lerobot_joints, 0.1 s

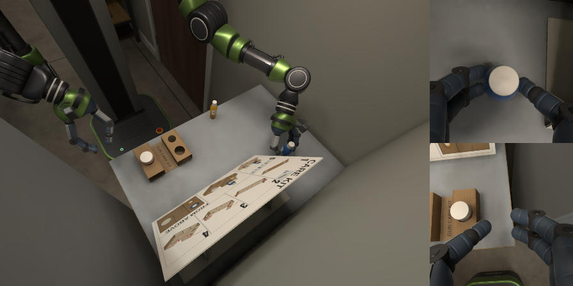R joints -2 5 132 39 -98 99, 545 -137 162, 59 0 -81, 0 -100 0, 22, tips 0 -20 146, 12 19 146, -12 19 146. L joints 19 52 39 49 -79 54, 833 367 63, 55 1 -83, 2 -100 0, 33, tips 0 26 145, 12 -25 147, -12 -25 147. Torso joints 545. Base. Camera 922 -67 687, -35 33 -88, 57 82 9
{"right_j1.pos": -2.2, "right_j2.pos": 5.2, "right_j3.pos": 132.4, "right_j4.pos": 39.0, "right_j5.pos": -97.6, "right_j6.pos": 98.7, "right_grip.pos": 17, "right_thumb_x.pos": 0.0, "right_thumb_y.pos": -20.3, "right_thumb_z.pos": 145.6, "right_index_x.pos": 11.5, "right_index_y.pos": 18.9, "right_index_z.pos": 146.3, "right_middle_x.pos": -11.5, "right_middle_y.pos": 18.6, "right_middle_z.pos": 146.1, "left_j1.pos": 19.0, "left_j2.pos": 51.9, "left_j3.pos": 38.7, "left_j4.pos": 49.3, "left_j5.pos": -78.6, "left_j6.pos": 54.5, "left_grip.pos": 26, "left_thumb_x.pos": 0.0, "left_thumb_y.pos": 25.5, "left_thumb_z.pos": 145.4, "left_index_x.pos": 11.5, "left_index_y.pos": -24.7, "left_index_z.pos": 147.0, "left_middle_x.pos": -11.5, "left_middle_y.pos": -25.2, "left_middle_z.pos": 146.7, "t1.pos": 544.7, "forward.pos": 0.0, "left.pos": 0.0, "turn_left.pos": 0.0}

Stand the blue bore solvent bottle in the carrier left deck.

{"right_j1.pos": -2.2, "right_j2.pos": 5.2, "right_j3.pos": 132.4, "right_j4.pos": 39.0, "right_j5.pos": -97.6, "right_j6.pos": 98.7, "right_grip.pos": 18, "right_thumb_x.pos": 0.0, "right_thumb_y.pos": -20.2, "right_thumb_z.pos": 145.6, "right_index_x.pos": 11.5, "right_index_y.pos": 19.0, "right_index_z.pos": 146.3, "right_middle_x.pos": -11.5, "right_middle_y.pos": 18.9, "right_middle_z.pos": 146.1, "left_j1.pos": 19.0, "left_j2.pos": 51.9, "left_j3.pos": 38.7, "left_j4.pos": 49.3, "left_j5.pos": -78.6, "left_j6.pos": 54.5, "left_grip.pos": 11, "left_thumb_x.pos": 0.0, "left_thumb_y.pos": 19.8, "left_thumb_z.pos": 145.4, "left_index_x.pos": 11.5, "left_index_y.pos": -17.8, "left_index_z.pos": 147.0, "left_middle_x.pos": -11.5, "left_middle_y.pos": -19.5, "left_middle_z.pos": 146.7, "t1.pos": 544.7, "forward.pos": 0.1, "left.pos": 0.0, "turn_left.pos": 0.0}
